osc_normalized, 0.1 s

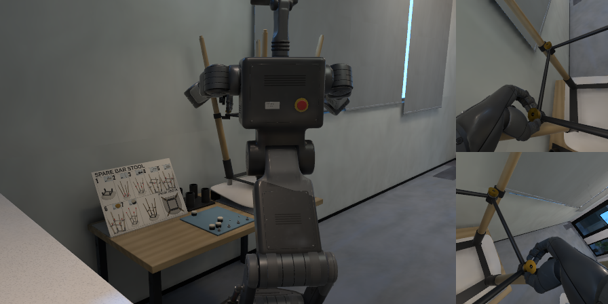R 653 -199 1047, -1 -3 -100, 95 -30 0, 21, tips 13 31 123, 24 67 125, 6 67 124, -10 40 63, -21 39 56. L 684 144 1047, -1 4 -100, -98 20 2, 21, tips 17 -32 123, 24 -68 125, 6 -68 125, -10 -40 62, -21 -39 56. Base. Camera -1428 278 1266, 98 -6 -21, -6 -100 0

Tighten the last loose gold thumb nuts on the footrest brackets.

[0.000, 0.000, 0.000, -0.004, -0.011, -0.198, 0.88, -0.007, -0.035, 0.016, 0.003, 0.021, 0.009, 0.000, 0.021, 0.009, 0.000, 0.000, 0.000, 0.000, 0.000, 0.000, 0.003, 0.000, -0.001, 0.000, -0.001, -0.195, 0.86, -0.002, 0.029, 0.013, 0.001, -0.015, 0.006, 0.000, -0.017, 0.009, 0.000, 0.000, 0.000, 0.000, 0.000, 0.000, 0.000, 0.000, 0.000]
